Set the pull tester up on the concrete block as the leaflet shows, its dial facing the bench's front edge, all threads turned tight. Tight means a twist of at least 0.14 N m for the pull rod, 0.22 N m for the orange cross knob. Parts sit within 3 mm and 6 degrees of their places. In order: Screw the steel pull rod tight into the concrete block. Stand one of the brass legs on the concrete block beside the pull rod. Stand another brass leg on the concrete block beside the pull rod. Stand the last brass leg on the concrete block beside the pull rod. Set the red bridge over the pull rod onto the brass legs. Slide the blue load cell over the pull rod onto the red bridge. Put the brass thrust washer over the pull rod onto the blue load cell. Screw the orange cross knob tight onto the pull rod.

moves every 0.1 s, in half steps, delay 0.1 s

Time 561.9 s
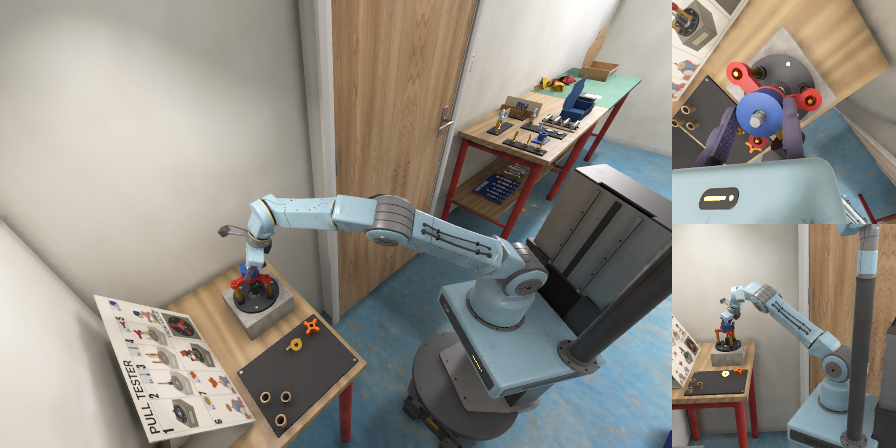C541 R431668401456589490479500598051e529607377

hold
hold
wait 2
R500498504
R501492506
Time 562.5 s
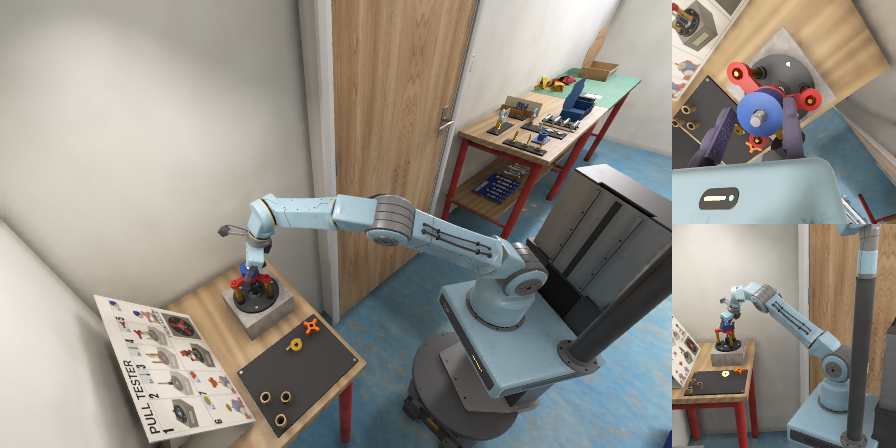C541 R431667401456589490479500598057e529607378

R505472507
R514454503
R536456502504506505500
R558466499506512508497
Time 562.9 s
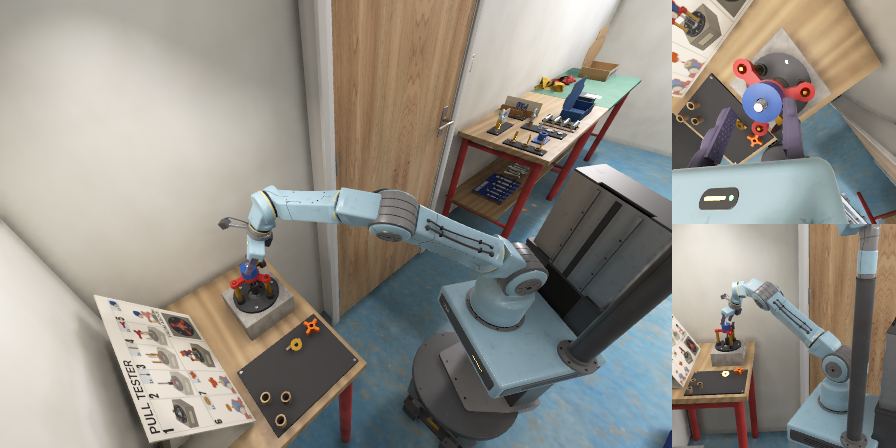C541 R435660402455589492481499598057e533600376

R569488494507514510500
R570522496507518510500
R572548491507520512500
R575558477507522512500
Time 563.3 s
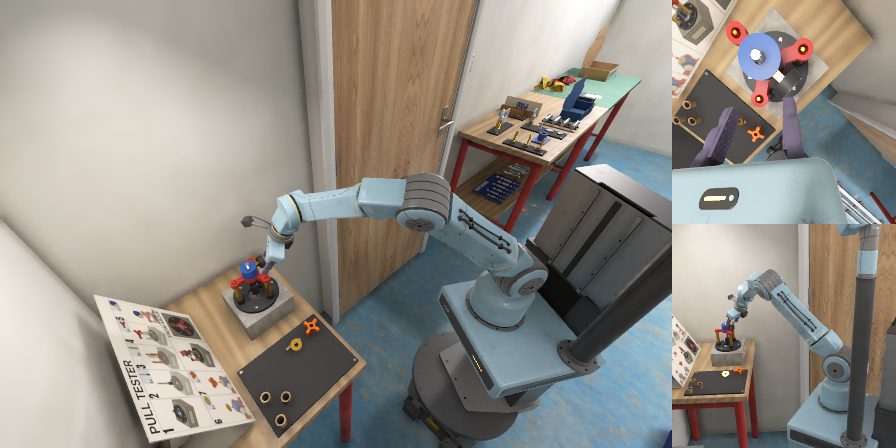C541 R451663400447585503494493600054e545585367

R573564467509524511495
R561562461510524509500
R550556459508522508500
R539550459506520508500
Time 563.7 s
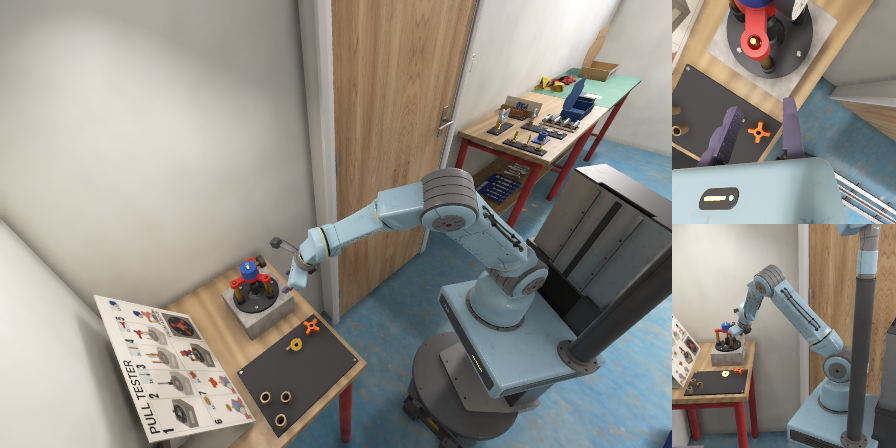C541 R464676392442580518512487598049e551581361

R528540464507516510500
R520532465507514510500e492500523
R515528465507512510497
R513534455507512512496
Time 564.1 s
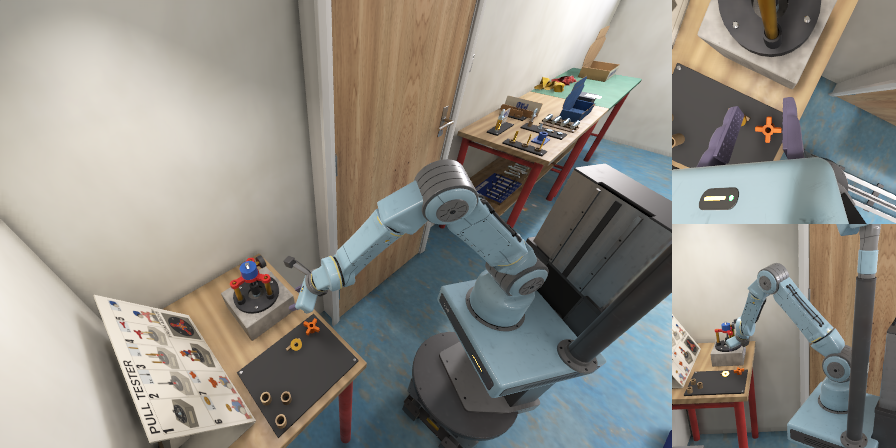C541 R470684383439574528524483596048e550581365

R511544439509514522500
R506552419513516529500
R503554425512514528500
R499552446509512520500
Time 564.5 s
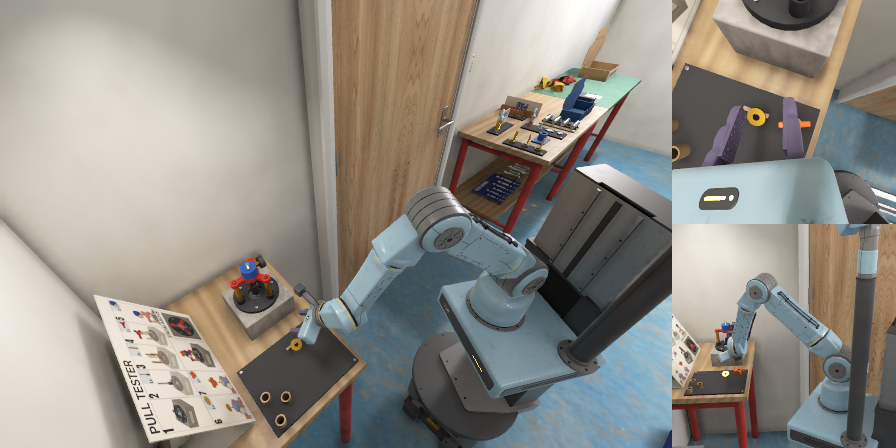C541 R471694368431559541538482591045e544591351

R495546474505508511500
R494534492502502506500
R496520500
R497510499
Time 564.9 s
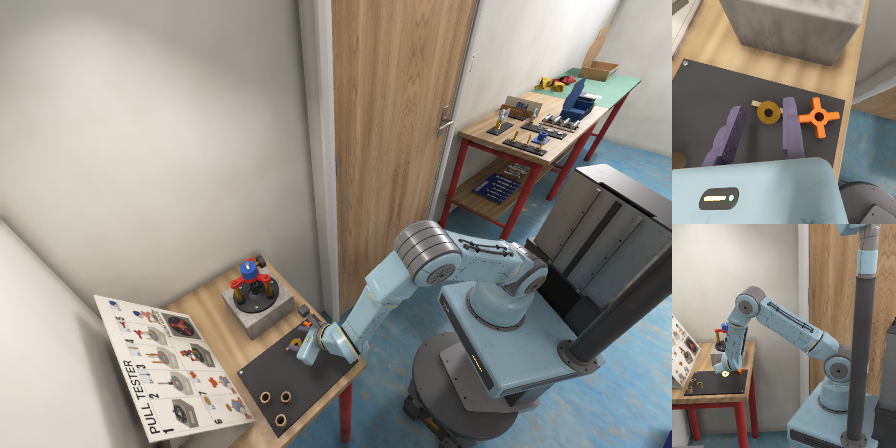C541 R470702365429554545542482589045e541600345

hold
hold
hold
R496520502
R491538504498500501493
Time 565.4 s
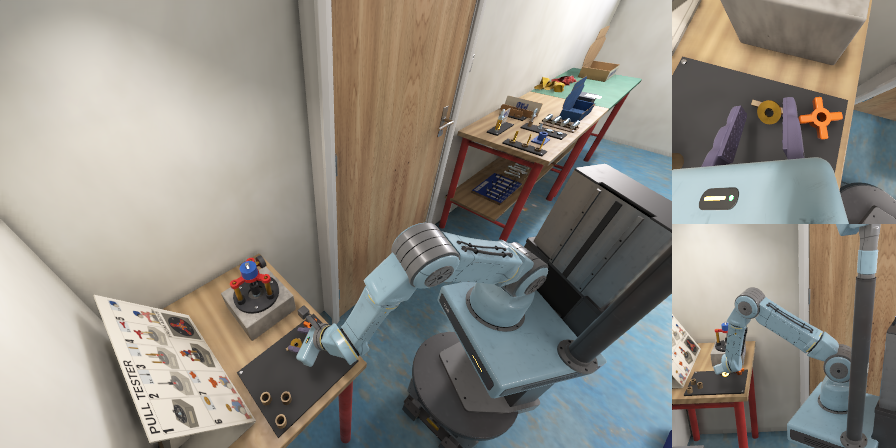C541 R470702365429554544542482589045e540602345

R489542500
R490530498500502500500
R495518498
hold
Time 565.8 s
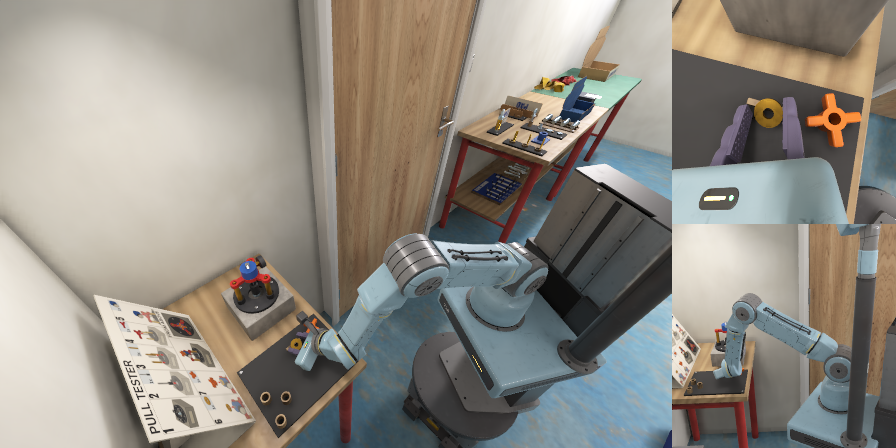C541 R468710365429554545543482589038e536608344

hold
R500498500500498500462
hold
hold
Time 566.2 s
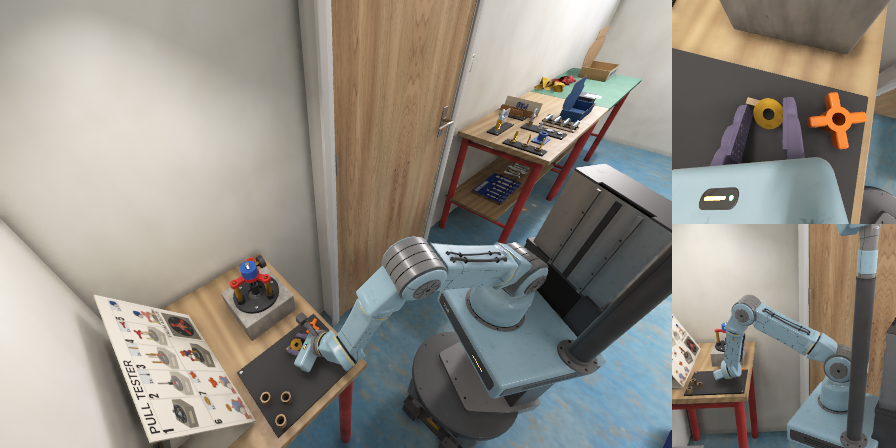C541 R468711365429554544542482589033e536608344

hold
R500500500
hold
hold
R500472500
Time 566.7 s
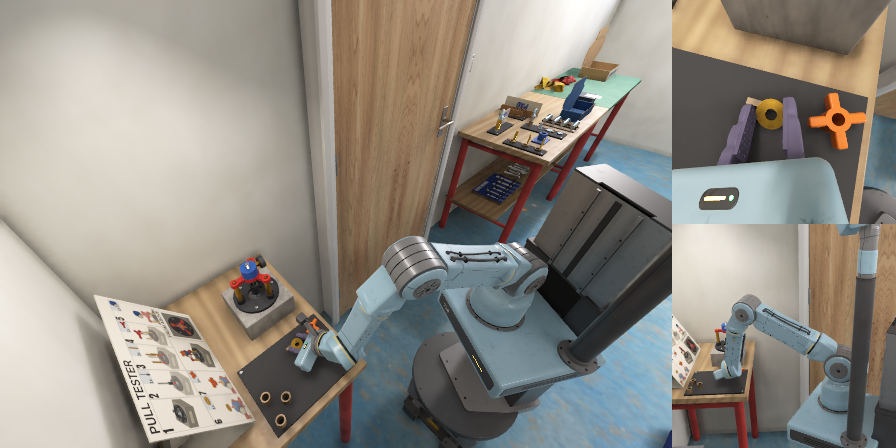C541 R468711365429554544542482589032e536608344

R496442502
R491414508498496501500
R483398516498490501500
R477386523498486501500
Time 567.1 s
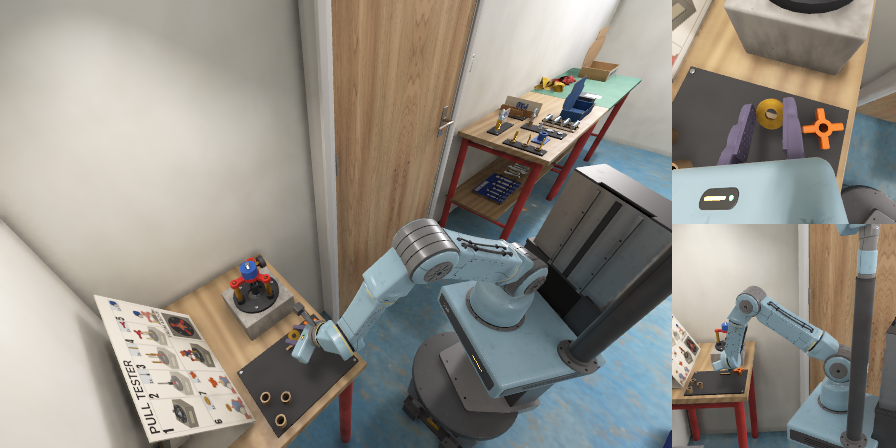C541 R466693367427554541539483591032e543594349

R471386523500484500500
R471390523500484500500
R470392526498484501500
R462396534496480500500
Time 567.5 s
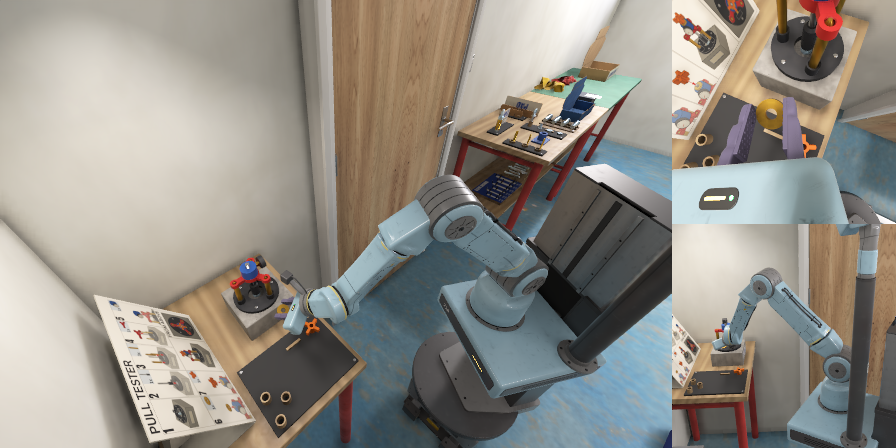C541 R459669372422554532527484595032e553580360

R453408542494476496500
R443444549493470488500
R434474554491466484500
R437492555490468482500
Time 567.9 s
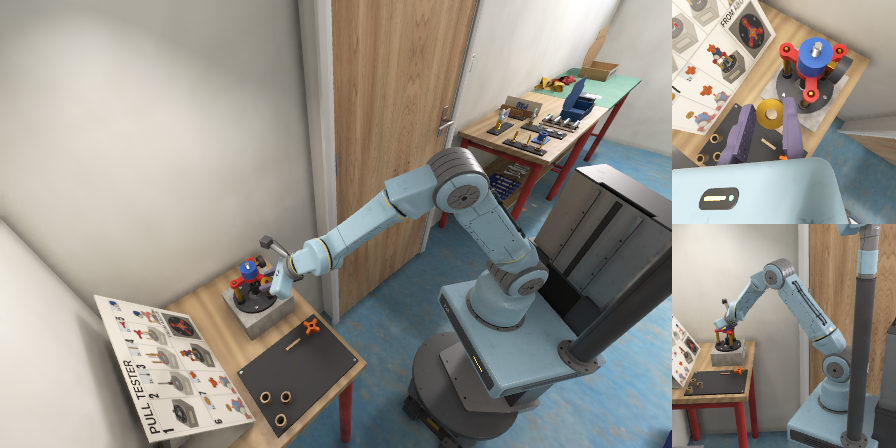C541 R447655383422562511505488599032e553577374

R448492546491472480500
R455492541492474477500e460536528
R458494538494476476500e457542542
R460498543495478474500e452552551
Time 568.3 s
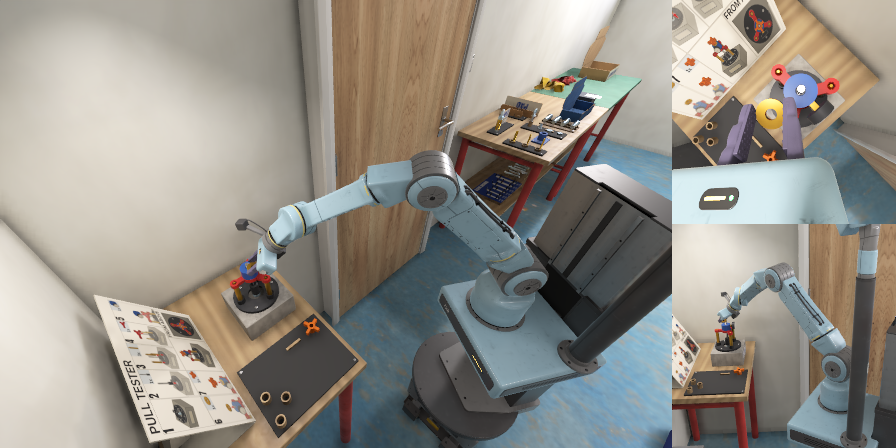C541 R437653393433574493483495598032e545584382

R464502537495480474500
R476514526497486482500
R490524511499492492500
R497518503
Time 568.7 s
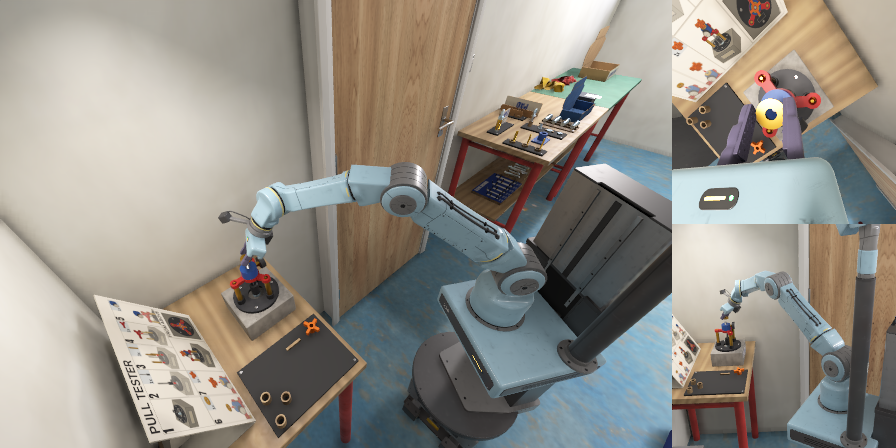C541 R431656398445582484472500596032e536595389

R499510503
R500504500
R499502498
hold
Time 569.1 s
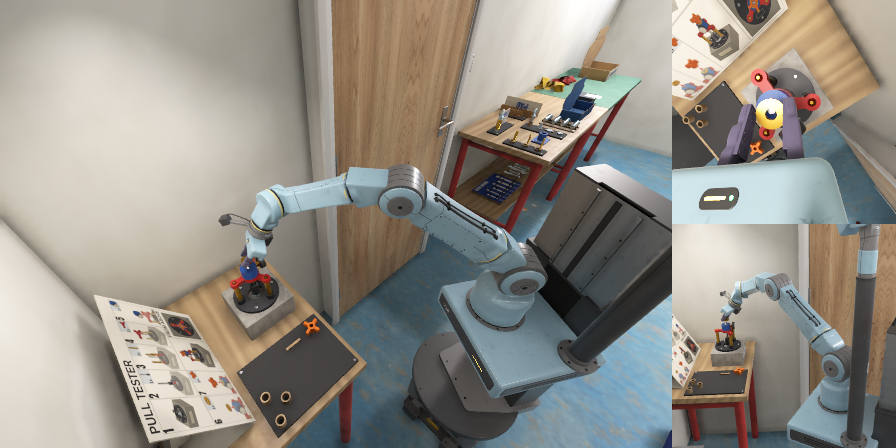C541 R431658399445582484472500596032e536595389

hold
R498506496
R498514494
R498518496
R499516498
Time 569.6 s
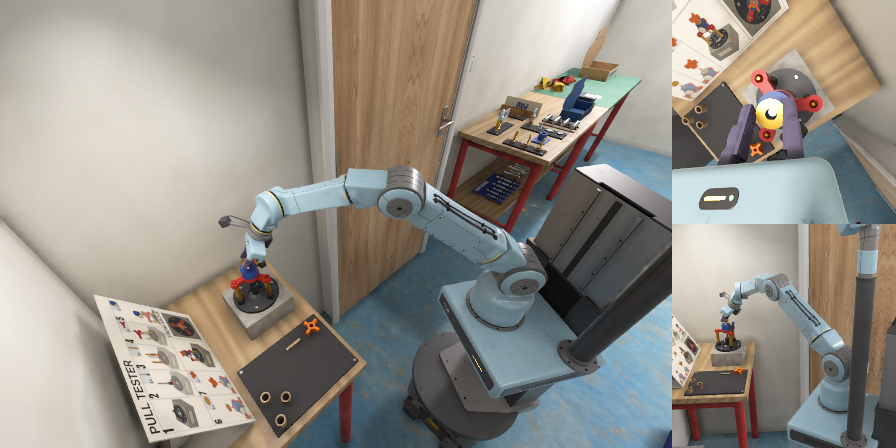C541 R431660398445582484472500596032e535596389

R500516500
R500518500
R500512500
hold
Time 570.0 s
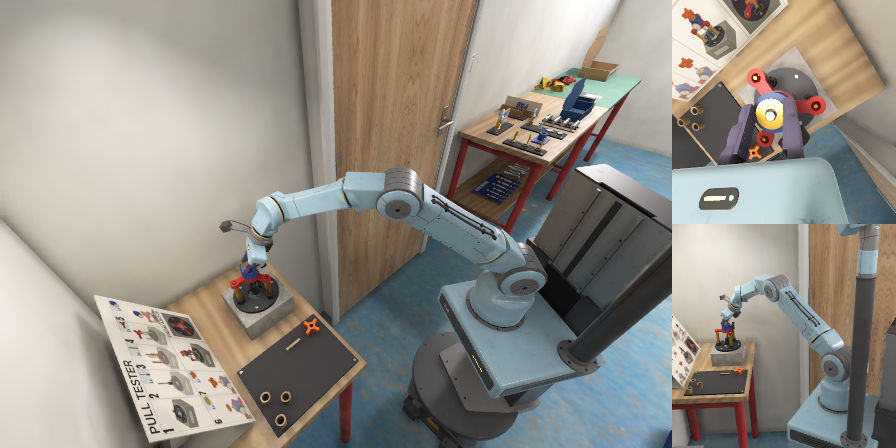C541 R430663398445582484472500596032e535597389

hold
R500504500500500500510
R500502500500500500511
hold
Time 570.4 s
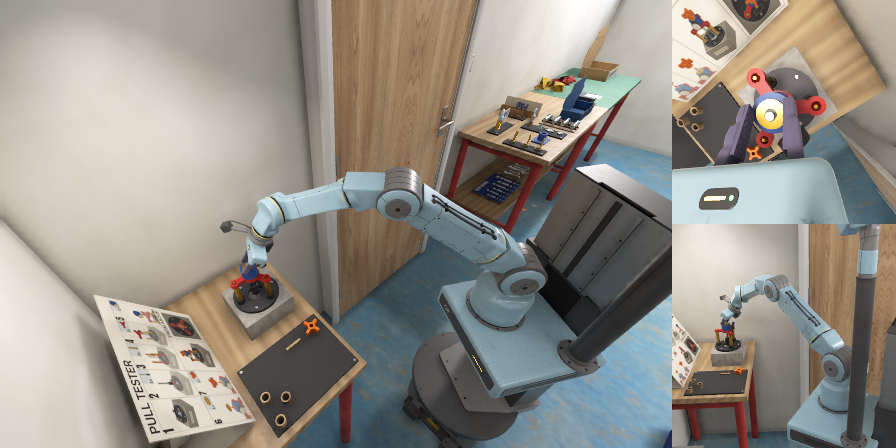C541 R431663398445582484472500596043e535597390

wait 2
R499500503
R501494506
R506472508
R518450507500496500503
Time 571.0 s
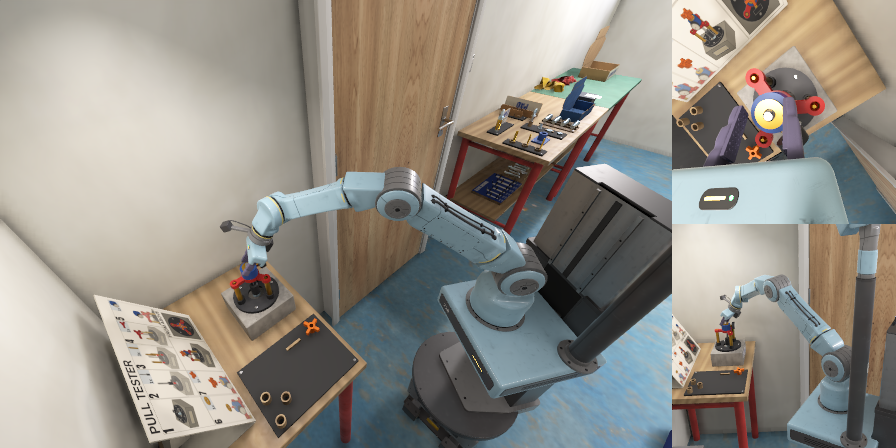C541 R431662399445582484472500596043e536596390

R548458516499486503500
R575486527497476503506
R587526526495468504500
R587564515493464505504
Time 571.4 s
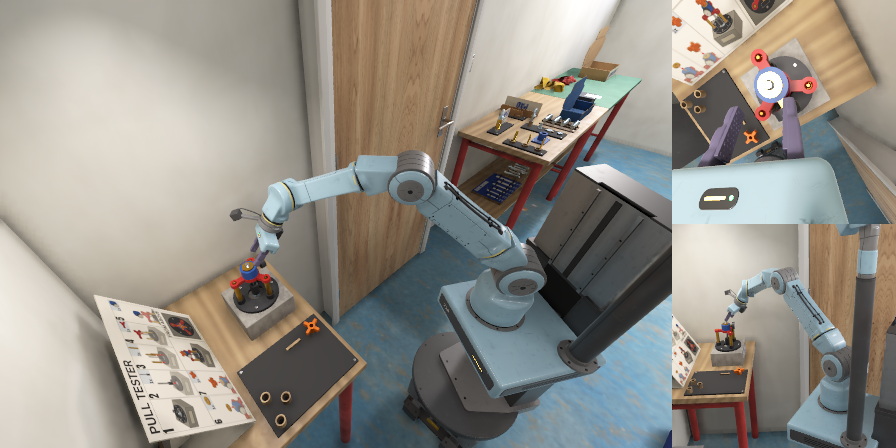C541 R443656403446581476460500592049e546585399

R584586499493460505500e531500591
R578588479494458507504
R568588460494458507500
R561588443493458505504
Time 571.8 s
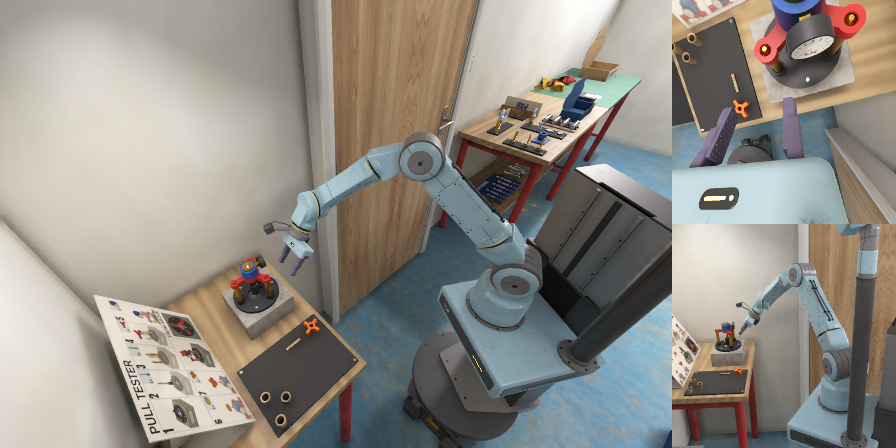C541 R461674400452577457434501575057e550588417

R547582427493460505500
R538578416493464505500
R526572424495470504500
R516564436494478502500
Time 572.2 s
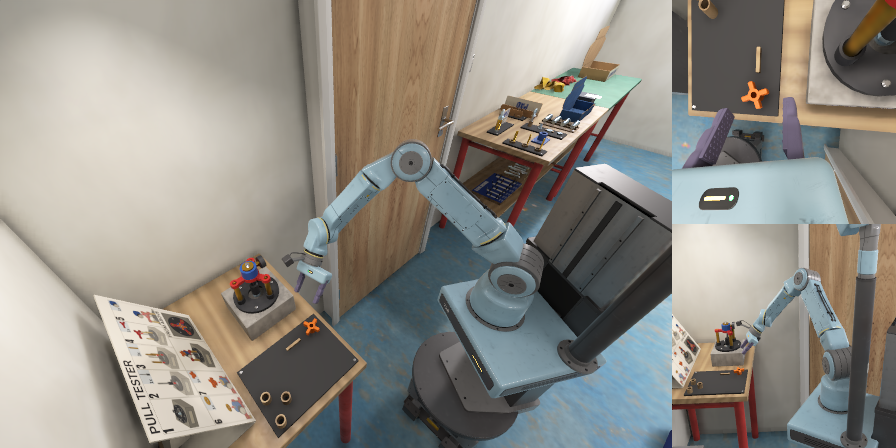C541 R471691384464572441415501553061e545599424

R508554457496486502500
R501542478
R499526494500498500500
R499512498
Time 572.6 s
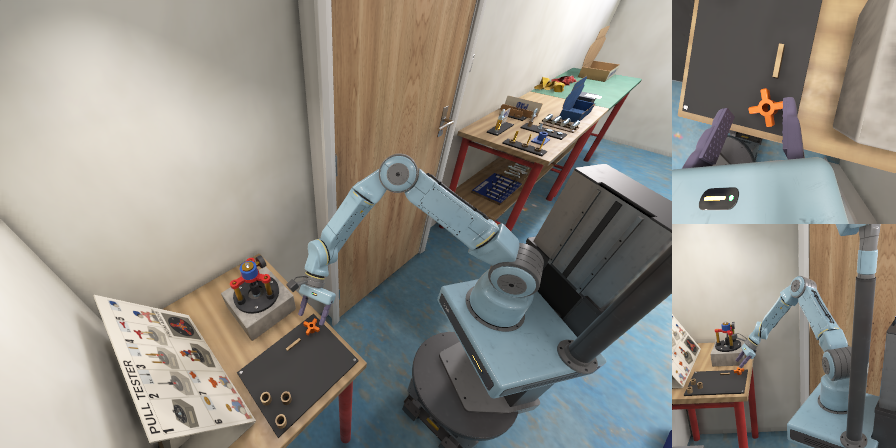C541 R472702376469571437411501545061e540607426

hold
R500500500
hold
hold
R497520499
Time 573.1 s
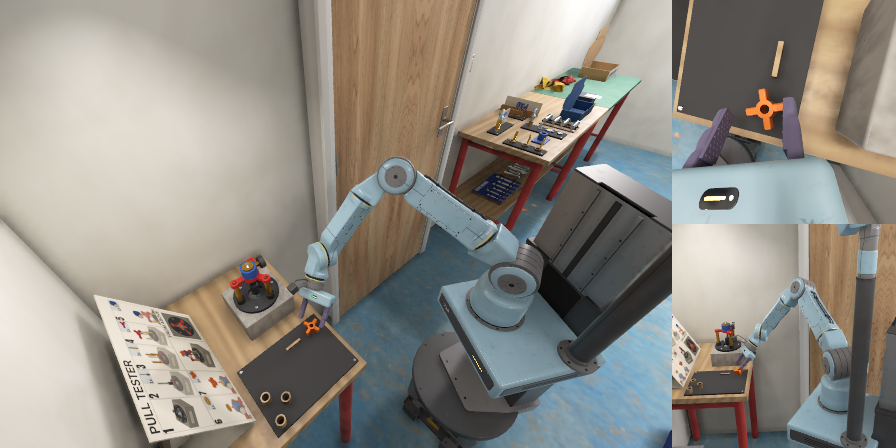C541 R472703376469571436411501545061e540607426

R496540495502500499497e484536509
R497542493e485538511
R501530493e491526508
R503518497e495514504
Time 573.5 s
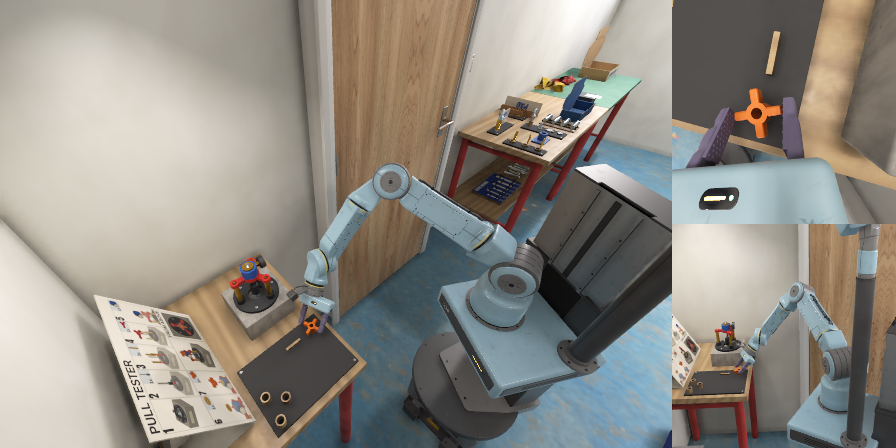C541 R471711375469571437411501545058e537614427

Re499504503
hold
R500500500500500500460
R500500500500500500460
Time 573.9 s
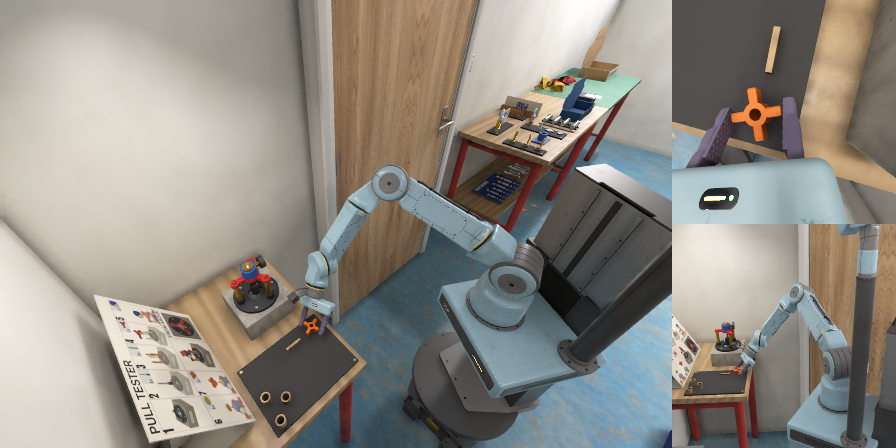C541 R472712375469571437411501545058e537614428

R500500500500500500460
R500500500500500500490
R500500500500500500490
R500498500500500500490
hold
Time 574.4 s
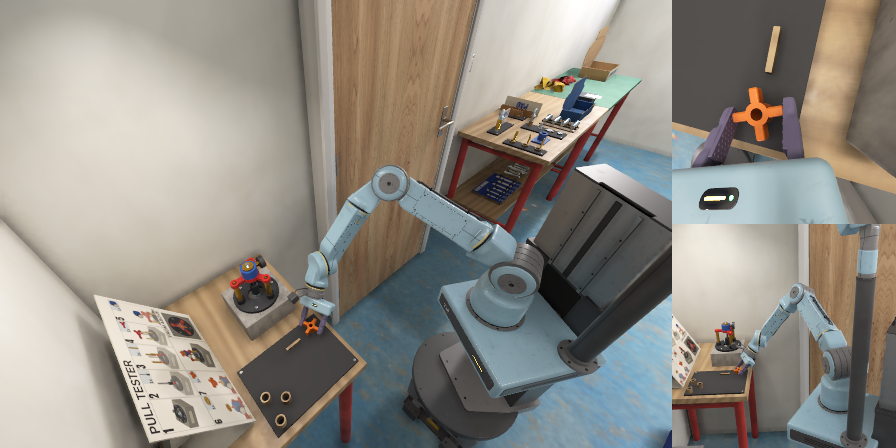C541 R472712375469571437411501545053e537614428

R500500500
hold
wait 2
R500474500
R498444501
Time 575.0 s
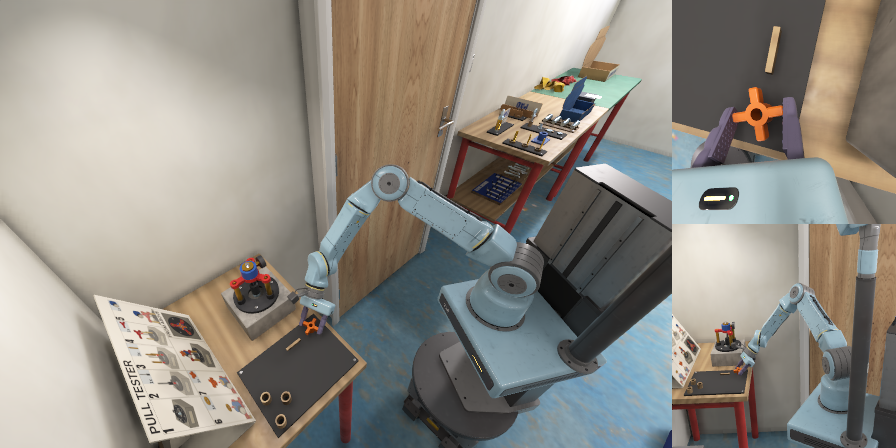C541 R472711375469571437411501545053e538613427

R493414503500502500500
R483398507500504500500
R475388513500504500500
R471388514500504500500
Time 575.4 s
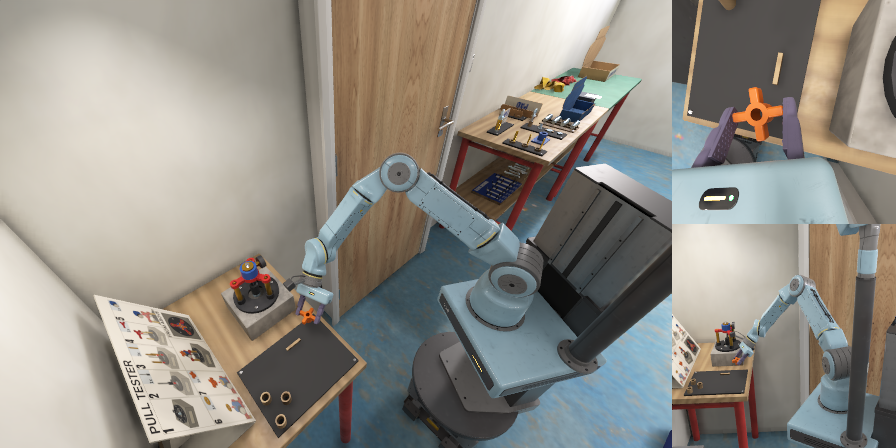C541 R469691376468571438412501547053e544597420

R468390516500506500500
R467392514500506500500
R462394518500508500500
R452400525500510500500
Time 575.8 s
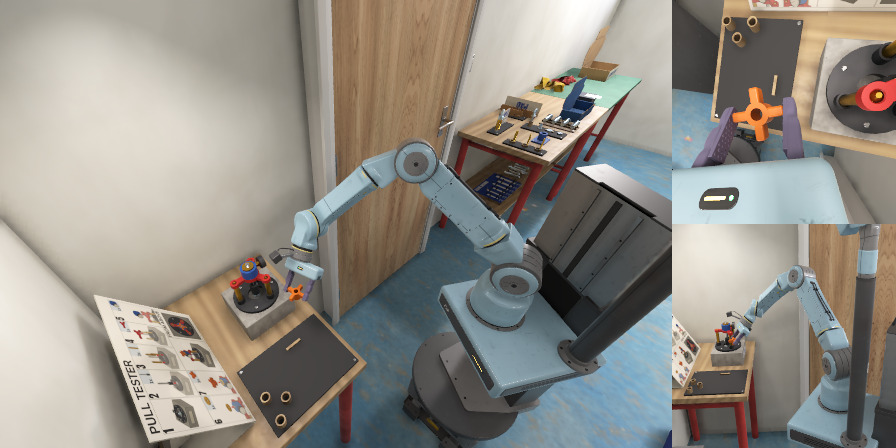C541 R462667380466572439414501551053e549586412

R431432536500512500500
R409464548500516500500
R406480549499518503500
R409482548499518503500
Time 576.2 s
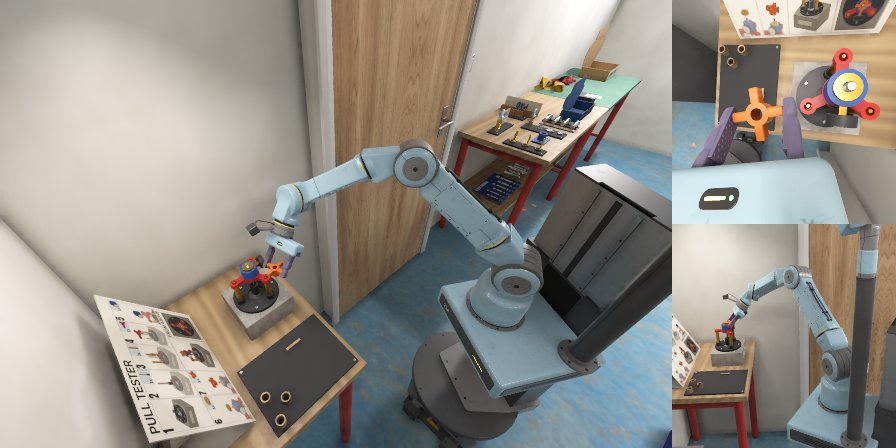C541 R446654388460572443419502559053e542593409

R420488543500516500500
R431496536500514500500
R454508524501510502500
R477524512
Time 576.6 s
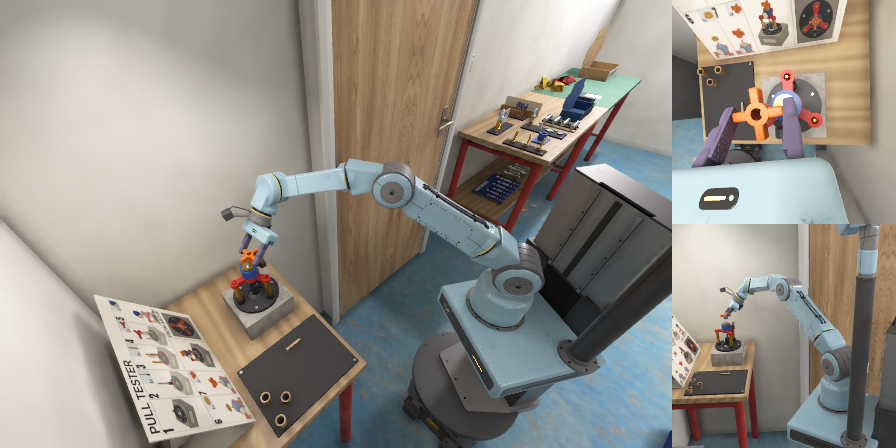C541 R429651397454572448427502568053e532607408

R493522505
R497514503
hold
hold
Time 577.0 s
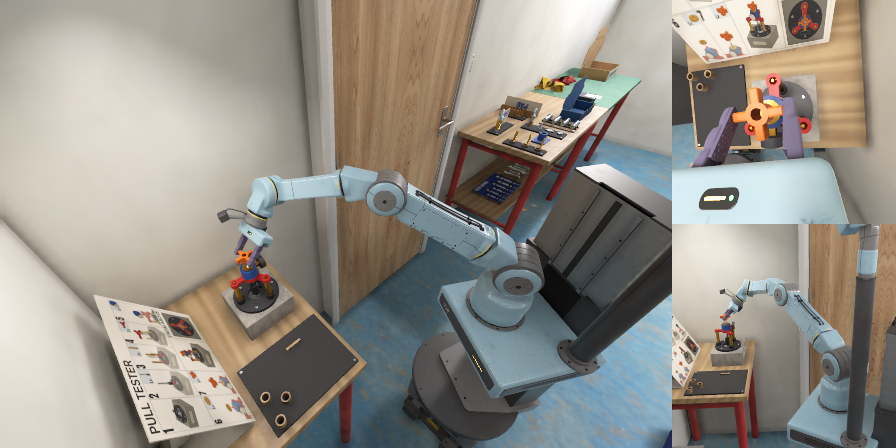C541 R428655398453572449427501569053e531609408

hold
R501508497
R501514497500502500500
R500516500
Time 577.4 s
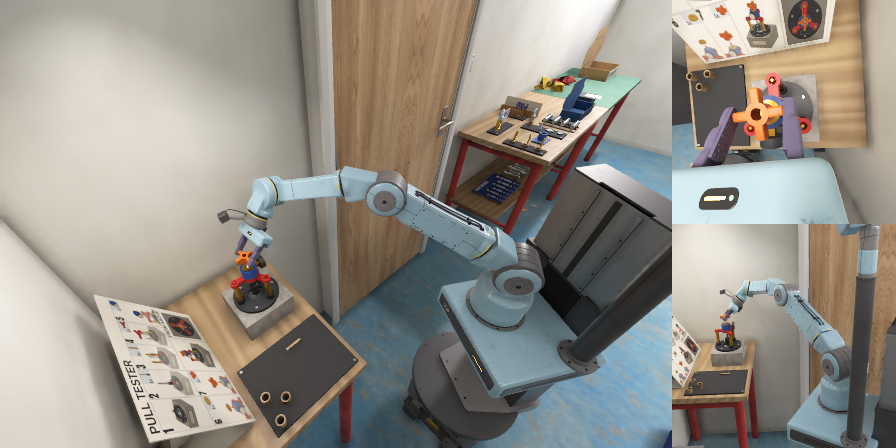C541 R428656398453572449427501569053e531609408

R500512500
R501510502500508500500
R502508504502520499500e515472500
R502508506502532499500
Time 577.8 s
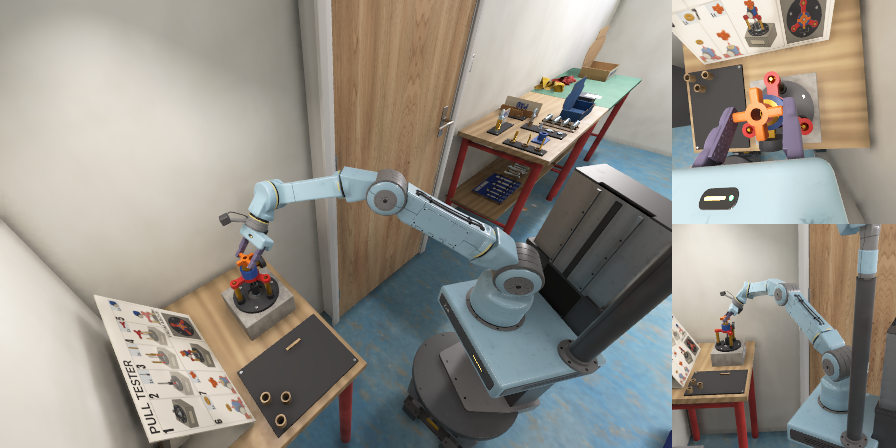C541 R428658398450572451431501572053e533606408

R505506507502540499500
R506506508502544499500
R506504508500540500500
R504504505502526499500
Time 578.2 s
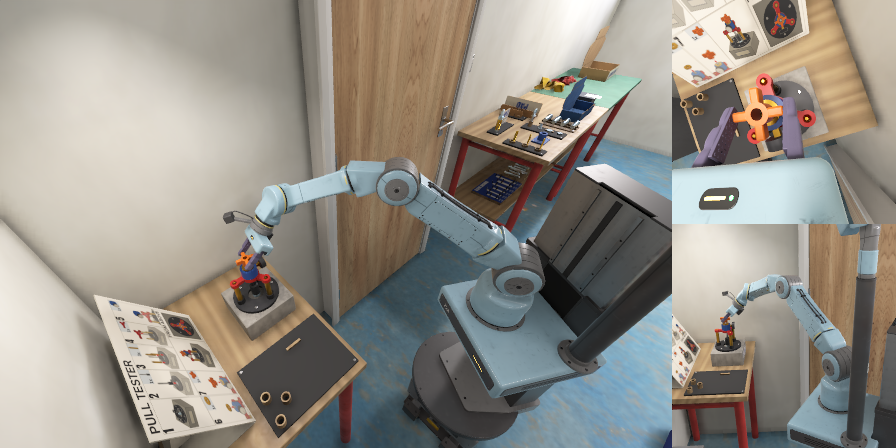C541 R429658400438572468455501589053e538596403

hold
hold
R500502500502500499519
R500500500
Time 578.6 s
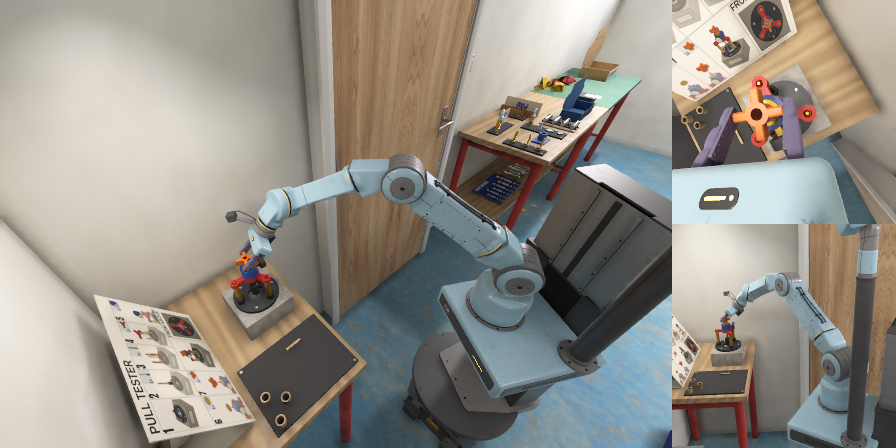C541 R430658400436572473462501592053e539595402

R500494504500500500500
R501486508
R515486509
R528490503
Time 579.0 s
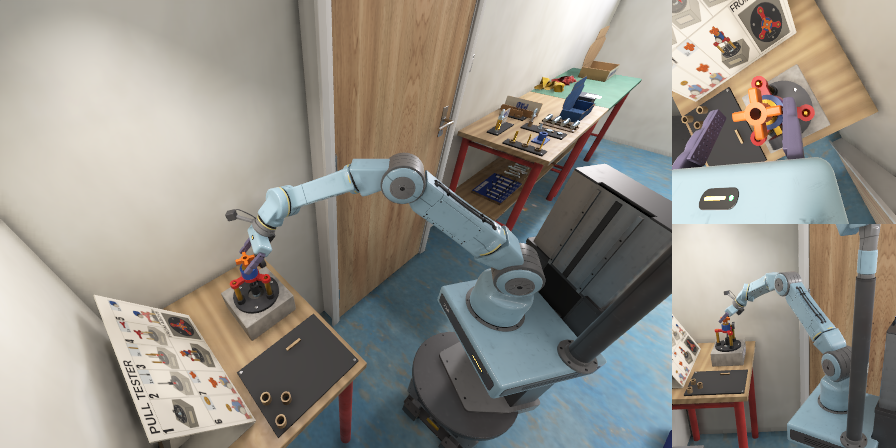C541 R430656402436572473462500592072e540593402

R530494489
R526498476
R529498455
R525498437498496501500
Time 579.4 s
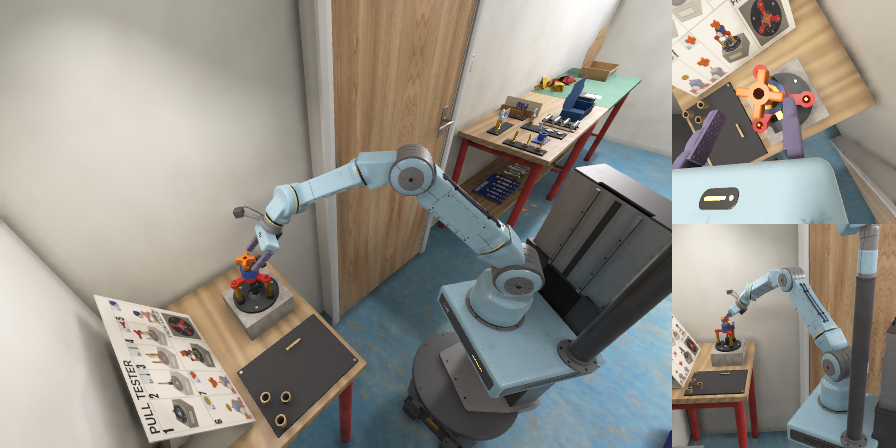C541 R437655401435572475463499593072e545587402

R504500422496492502500
R474508429497492499500
R447512449
R429518467498494501500
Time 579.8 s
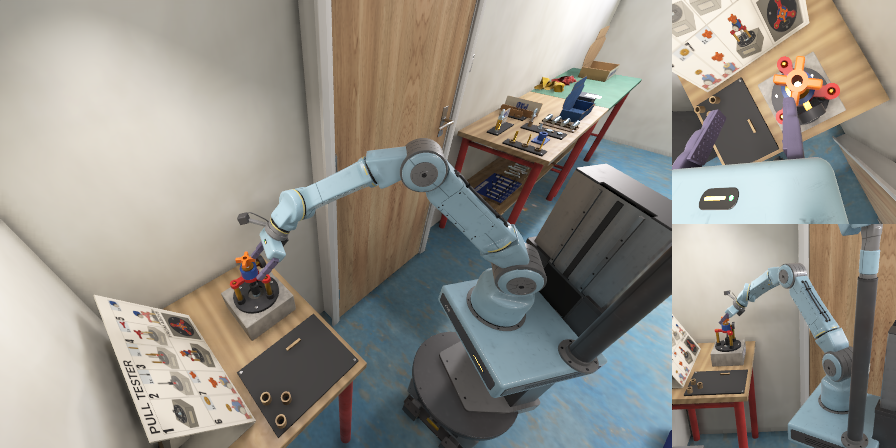C541 R440653391436572473461500592072e546584397

R449506509499494503500
R461502532
R483500547500496500500
R505500552500496500500
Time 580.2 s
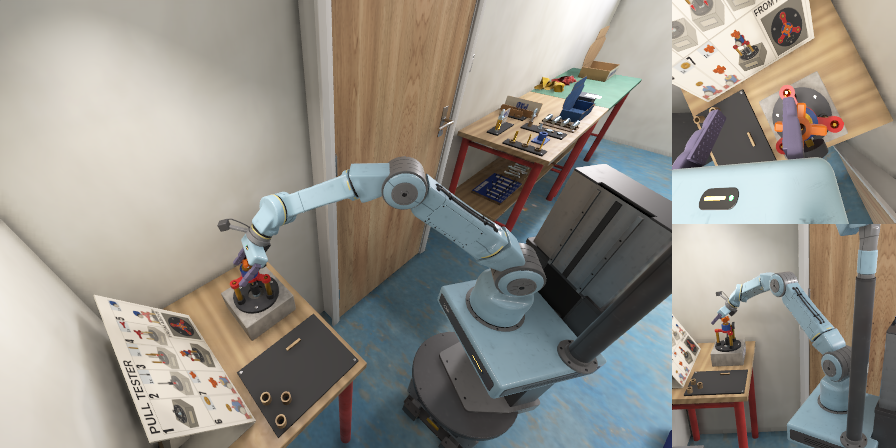C541 R427655391437572470458500591072e537595397

R528502545500496500500
R545502524500496500500
R549504498
R546502476500498500500
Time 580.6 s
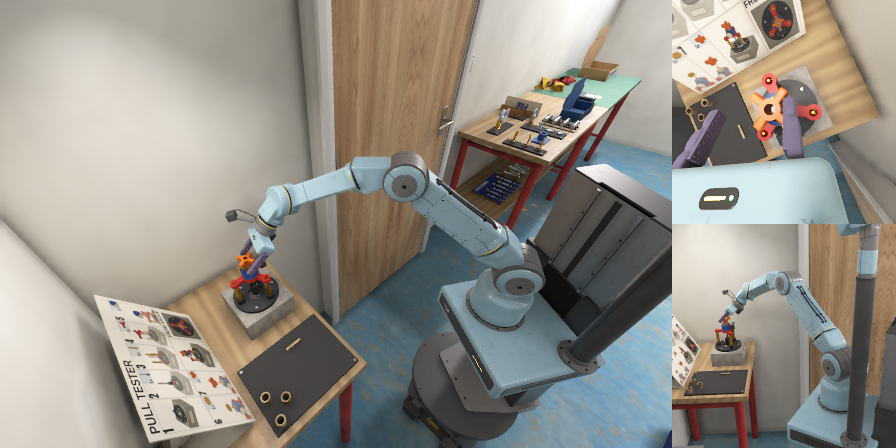C541 R434655399438571468455500589072e543590403

R528500458500496500500
R506500447
R479502450500496500500
R461502465499494498500e469532483
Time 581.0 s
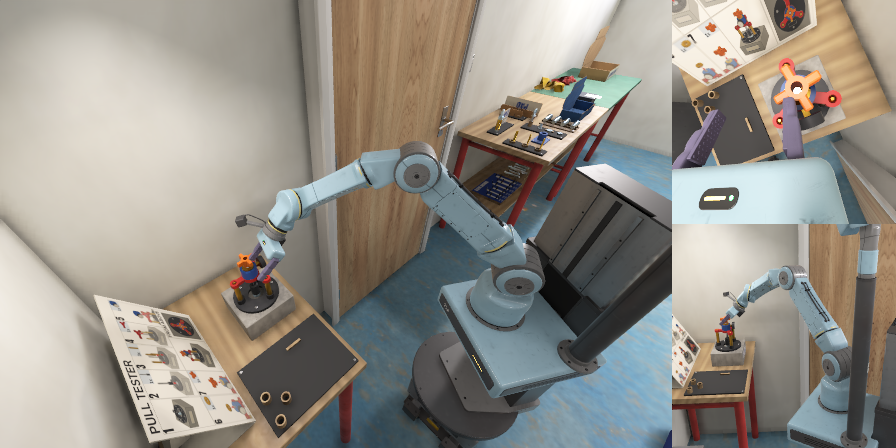C541 R438655390438571467453500588072e544588399

R450504489
R450506515500496500500
R467502536
R487500551500498500500
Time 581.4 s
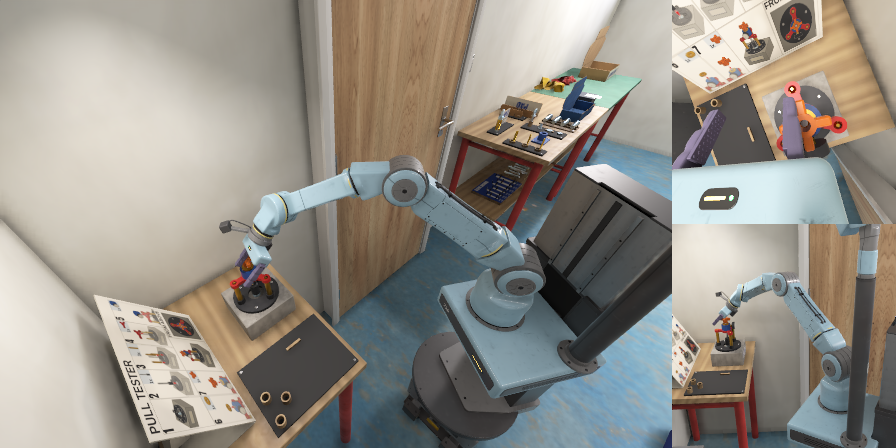C541 R428656389440571465450501587072e537597399

R511500550500496500500
R532502539
R548502521500498500500
R551502498500496500500
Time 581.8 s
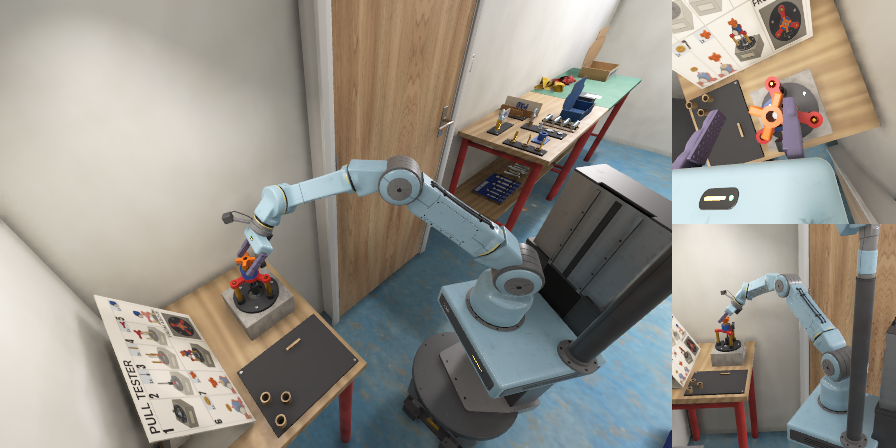C541 R432656398440571463448501586072e541593405

R540502472
R523500453500496500500
R499500446
R475502452499496498500
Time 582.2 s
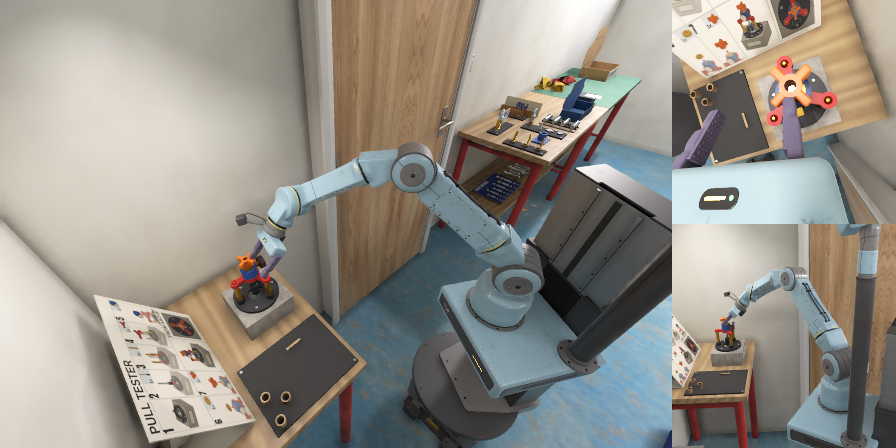C541 R439656392441571462446500584072e544589403

R455504471500496500500
R447504494500496500500
R454504520500496500500
R470500541500496500500
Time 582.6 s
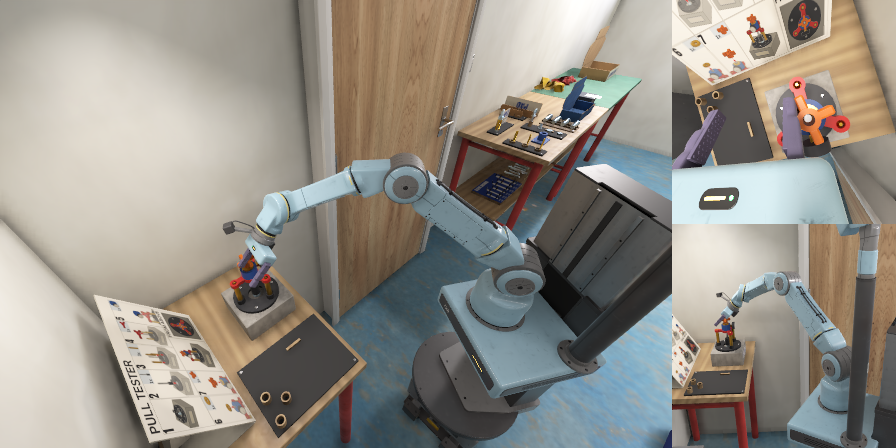C541 R430656388442571460444501583072e536597400

R493500551500496500500
R515502550
R537502534500498500500
R548502516500496500500
